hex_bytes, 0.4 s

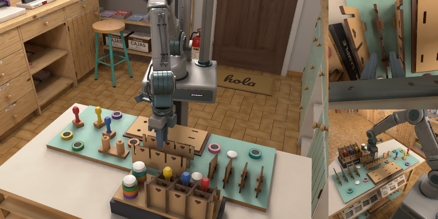R -7 675 831, -1 100 1, 43 0 90, 24. Base. Camera 1592, 0 55 83, 100 0 0

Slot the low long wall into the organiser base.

7D47D8832803804770C8F800800800
